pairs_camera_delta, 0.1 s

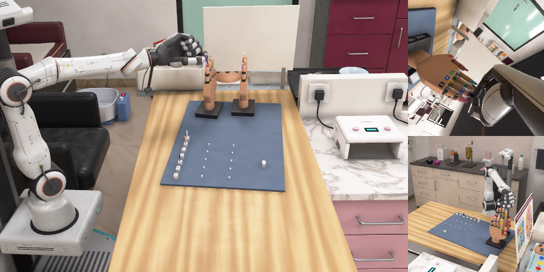R 13 -291 1661, 97 8 -22, 23 -53 82, 0, tips 24 55 154, 26 78 157, 9 63 92, -14 60 82, -31 58 74. Base. Camera 823, -2 -86 -50

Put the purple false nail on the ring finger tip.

position x=+0 y=-1 z=-1 rotation rx=+0.2 ry=-0.6 rz=+1.0 grip=+1 thumb thumb_x=+1 thumb_y=+4 thumb_z=-2 index index_x=+0 index_y=-4 index_z=-2 middle middle_x=+0 middle_y=+0 middle_z=+0 ring ring_x=+0 ring_y=+0 ring_z=+0 little little_x=+1 little_y=+0 little_z=+0 | base forward=+0 left=+0 turn_left=+0.0
